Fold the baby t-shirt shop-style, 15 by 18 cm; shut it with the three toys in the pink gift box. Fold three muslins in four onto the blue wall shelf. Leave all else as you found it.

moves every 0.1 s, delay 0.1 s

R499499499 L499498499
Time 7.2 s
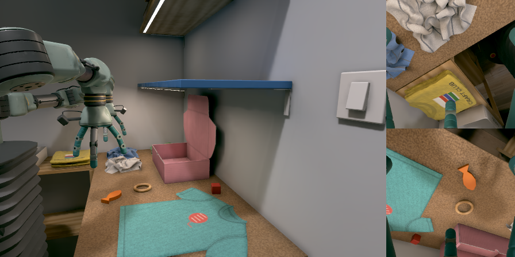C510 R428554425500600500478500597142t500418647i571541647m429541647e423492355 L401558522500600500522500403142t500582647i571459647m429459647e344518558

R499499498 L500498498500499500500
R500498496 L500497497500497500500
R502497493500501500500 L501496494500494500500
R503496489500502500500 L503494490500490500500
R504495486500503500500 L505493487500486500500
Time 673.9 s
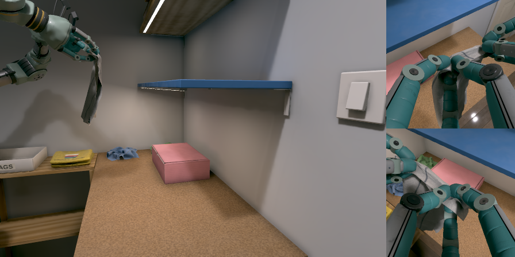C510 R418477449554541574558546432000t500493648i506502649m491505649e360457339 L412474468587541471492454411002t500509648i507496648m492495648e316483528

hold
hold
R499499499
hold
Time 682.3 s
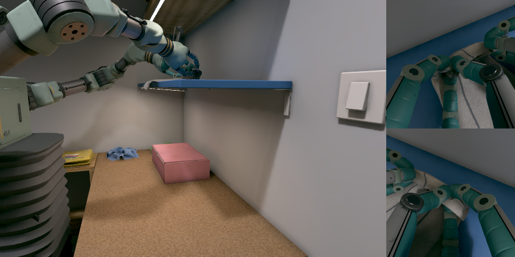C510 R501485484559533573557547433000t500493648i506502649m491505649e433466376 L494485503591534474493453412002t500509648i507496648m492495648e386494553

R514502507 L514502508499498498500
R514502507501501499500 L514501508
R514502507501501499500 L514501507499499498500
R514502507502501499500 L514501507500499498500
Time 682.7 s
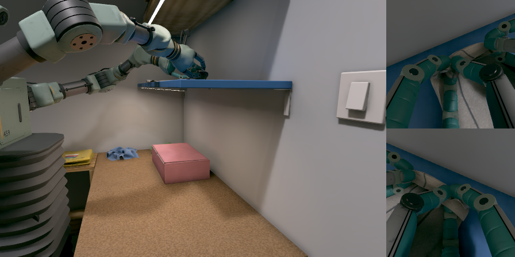C510 R507487487560532573557548433000t500493648i506502649m491505649e436470382 L500487507592532476493452412002t500509648i507496648m492495648e388496552

R515501506502501498500 L514501507500499498500
R515500505 L515499506500499498500
R515499505 L516498505
R515499504501501499500 L515498505
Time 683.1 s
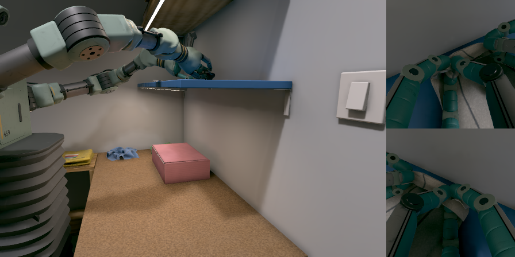C510 R514487491562529573557548433000t500493648i506502649m491505649e438476389 L507487510593529476493452413002t500509648i507496648m492495648e392498549

R514498503 L514498504500500499500
R512497502501500499500 L512498503500500498500
R508498501501500499500 L509498502
R504499500 L505497500
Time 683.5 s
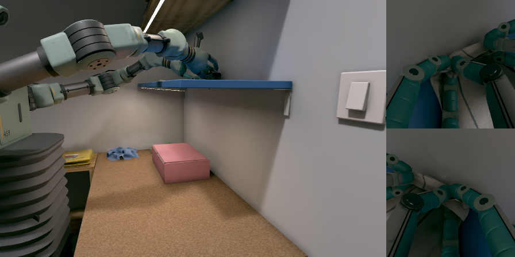C510 R520487493562528573557548433000t500493648i506502649m491505649e439480394 L512487512593528476492452413002t500509648i507496648m492495648e395499546

L502497499
R498498498
hold
hold
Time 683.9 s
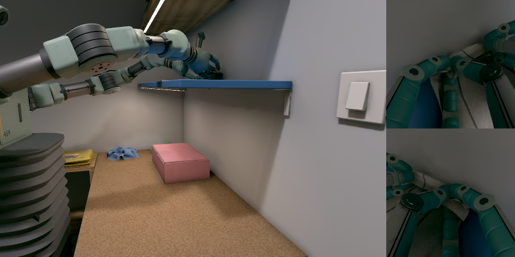C510 R521487493562528573557548433000t500493648i506502649m491505649e439481395 L513487512593528476492452413002t500509648i507496648m492495648e396498545

hold
hold
hold
R496499497
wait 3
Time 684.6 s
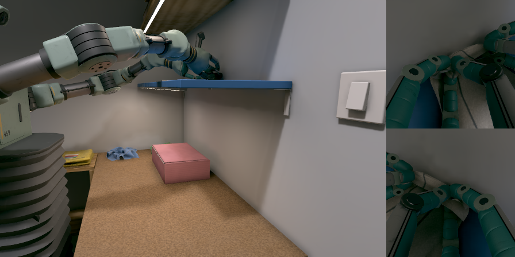C510 R520487493562528573557548433000t500493648i506502649m491505649e439480395 L513487512593528476492452413002t500509648i507496648m492495648e396499545

R496497496 L496497498
R494495496499499501500 L494495497500500501500
R490491495498499502500 L491491496501501503500
R486488494497499503500 L488488495501501504500
R483487492496499503500 L484487495502501505500
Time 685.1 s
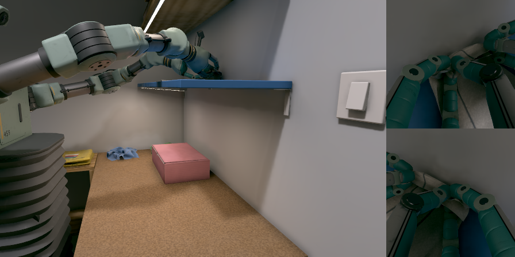C510 R519486492561529573557548433000t500493648i506502649m491505649e439479394 L512486512593529476492452413002t500509648i507496648m492495648e395497545

R481488492496498503500 L482488494502502505500
R480490492496498504500 L482489493502502506500
R480492492495498504500 L482491493502502506500
R480493492495498504500 L482492493502502506500
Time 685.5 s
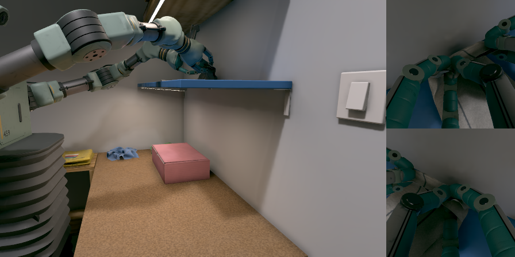C510 R513482490558536573556547432000t500493648i506502649m491505649e437474391 L506482510590536474493454412002t500509648i507496648m492495648e393492546

R480493492495497504500 L482494493502502506500
R480494492495497504500 L481494493502502506500
R480495492494498504500 L481494493502502507500
R480496492495498504500 L482494494502502506500
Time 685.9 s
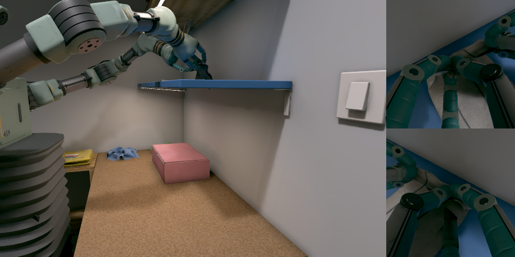C510 R505480488553545572556545431000t500493648i506502649m491505649e434468387 L498480507585544473495456411002t500509648i507496648m492495648e390486547

R481495492495498503500 L483496494502502506500
R485497493 L487497495
R490497495498499501500 L491498496501501503500
hold
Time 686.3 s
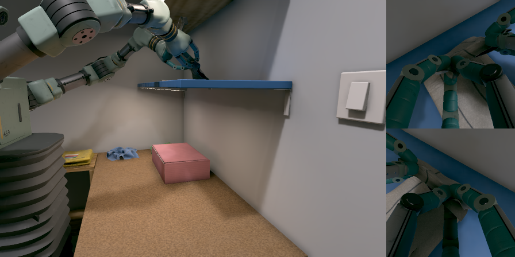C510 R499479486550550570556543429000t500493648i506502649m491505649e433466386 L493479506582550472495457410002t500508648i507496648m492495648e388484547

R498499497499500501500 L498499499
hold
hold
hold
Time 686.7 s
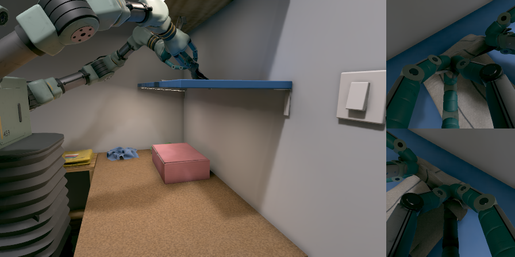C510 R498479485550551570556543429000t500493648i506502649m491505649e432465385 L492479505581552472496457410002t500509648i507496648m492495648e388483547

R497499498 L497499499
R495500499 L495499500
R491501499499500501500 L491501500501500501500
R487502499498500501500 L488502501501500502500
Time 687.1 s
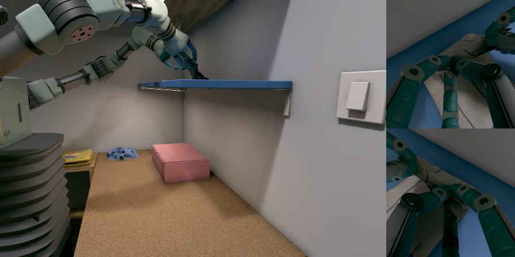C510 R497479486550552570556543429000t500493648i506502649m491505649e432465385 L491479506581552472496457410002t500509648i507496648m492495648e387483547

R484503500498500501500 L485503501501500502500
R483504500498500501500 L484503501501499502500
R483505499498500502500 L483505500501499503500
R483505498498500502500e496494499 L484505499501500503500
